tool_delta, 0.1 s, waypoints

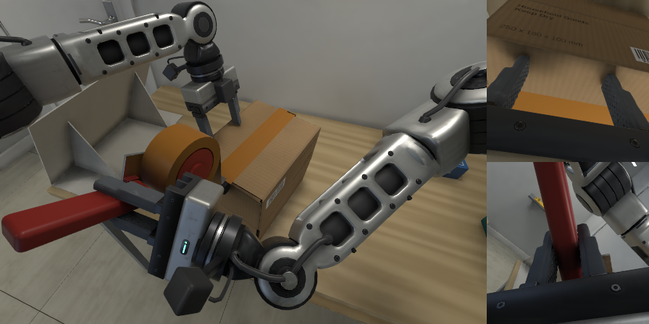R -153 228 147, -93 -17 32, 30 -85 43, 22. L -43 344 401, 19 97 -13, 58 0 81, 80. Base. Head 0 49. Camera 561, 0 75 66, 100 0 0

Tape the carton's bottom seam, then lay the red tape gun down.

R478490493499500499478 L503500510500500500499 B500500499 E499497
